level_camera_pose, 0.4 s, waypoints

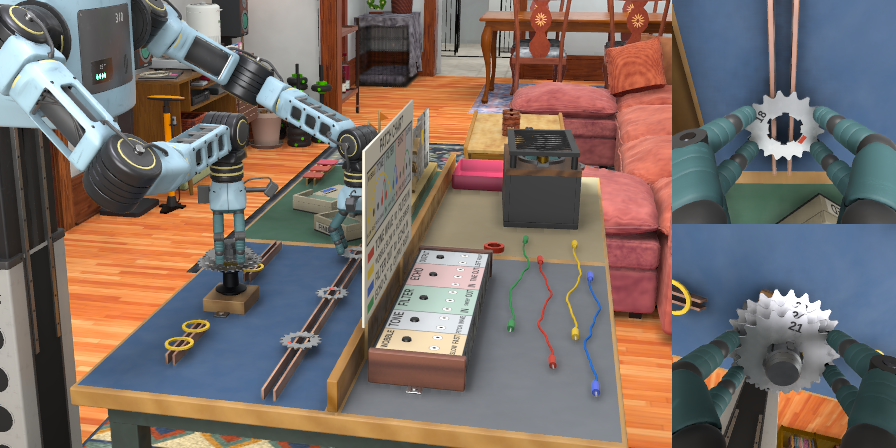R -197 555 1676, 0 100 0, 12 0 -99, 74, tips 19 -45 131, 19 45 131, -19 45 131, -19 -46 131. L 43 628 1918, 0 100 0, -97 0 23, 48, tips 19 33 131, 19 -32 131, -19 -32 131, -19 33 131. Base. Camera 1482, 0 29 96, 100 1 0
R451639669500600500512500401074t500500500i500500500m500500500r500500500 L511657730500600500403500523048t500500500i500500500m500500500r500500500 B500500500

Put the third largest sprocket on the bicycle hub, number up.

R451639669500600500512500401059t500514500i501478498m501478499r501522499 L511651729500600500403500523033t500487497i500519496m500519496r500481496
